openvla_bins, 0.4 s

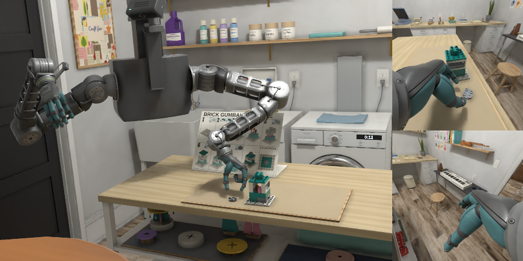R -439 -41 1512, 48 85 21, 6 21 -98, 96, tips 15 -12 123, 21 106 124, 4 106 125, -13 107 122. L 150 222 1725, -14 94 -30, -93 -2 36, 27, tips 15 -17 125, 15 -76 125, 6 -43 74, -10 -40 66. Base. Camera 645, -7 -97 -21

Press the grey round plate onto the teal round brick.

128 128 128 128 128 128 255 128 128 128 128 128 128 128 128 128 128 128 128 125 137 122 128 126 128 73 128 128 128 128 128 128 128 128 128 128 128 128 128 128 128
